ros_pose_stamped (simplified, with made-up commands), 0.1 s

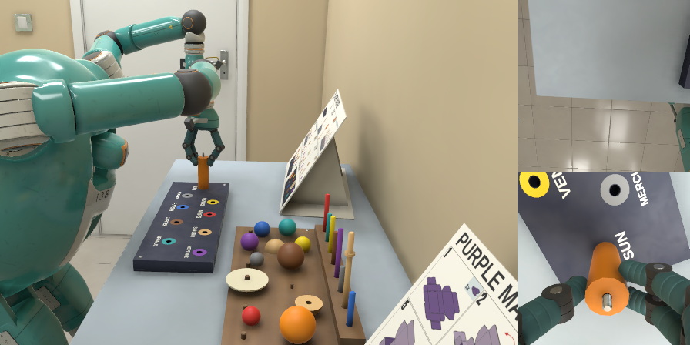R 331 254 100, 0 0 -100, -93 35 0, 21, tips 0 -19 145, 12 19 146, -12 20 146. L 283 460 216, 0 0 -100, 0 -100 0, 126, tips 0 75 145, 12 -74 147, -12 -74 147. Base. Camera 482 -1042 508, 0 95 -32, 100 1 3
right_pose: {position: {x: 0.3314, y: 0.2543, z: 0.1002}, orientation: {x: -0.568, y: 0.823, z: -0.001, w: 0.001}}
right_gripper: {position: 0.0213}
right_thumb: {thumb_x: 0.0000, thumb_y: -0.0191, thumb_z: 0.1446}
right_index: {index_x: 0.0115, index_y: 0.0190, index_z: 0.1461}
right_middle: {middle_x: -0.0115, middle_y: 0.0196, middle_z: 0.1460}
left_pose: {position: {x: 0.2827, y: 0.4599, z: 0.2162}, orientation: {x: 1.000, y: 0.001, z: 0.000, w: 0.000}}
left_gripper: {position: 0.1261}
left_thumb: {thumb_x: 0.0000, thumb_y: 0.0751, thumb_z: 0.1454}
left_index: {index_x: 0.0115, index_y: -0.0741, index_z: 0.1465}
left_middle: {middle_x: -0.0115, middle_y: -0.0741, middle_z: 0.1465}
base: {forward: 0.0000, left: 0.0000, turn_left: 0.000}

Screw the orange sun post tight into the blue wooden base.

right_pose: {position: {x: 0.3315, y: 0.2533, z: 0.1012}, orientation: {x: -0.376, y: 0.926, z: -0.001, w: 0.001}}
right_gripper: {position: 0.0063}
right_thumb: {thumb_x: 0.0000, thumb_y: -0.0092, thumb_z: 0.1406}
right_index: {index_x: 0.0115, index_y: 0.0103, index_z: 0.1431}
right_middle: {middle_x: -0.0115, middle_y: 0.0111, middle_z: 0.1431}
left_pose: {position: {x: 0.2829, y: 0.4599, z: 0.2160}, orientation: {x: 1.000, y: 0.000, z: 0.000, w: 0.000}}
